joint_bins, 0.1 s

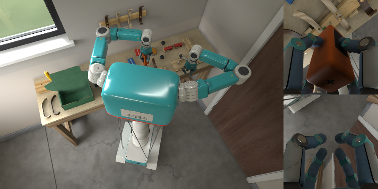R joints 64 79 -53 138 -83 92 -34, 308 -283 246, 0 0 -100, 29 -96 0, 24, tips 0 -18 123, 19 0 123, 0 19 123, -18 0 124. L joints 84 31 -68 103 -89 94 36, 384 42 235, -2 0 -100, 61 -79 -1, 35, tips 0 23 122, 24 0 122, 0 -25 122, -24 0 122. Torso joints 559. Base. Camera -547 -102 1363, 48 9 -88, 20 -98 1

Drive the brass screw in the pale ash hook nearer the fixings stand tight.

128 128 128 128 128 128 128 48 128 128 128 128 128 128 128 128 128 128 128 128 130 123 127 119 128 128 122 40 128 128 128 128 128 128 128 128 128 128 128 128 128 128 128 128
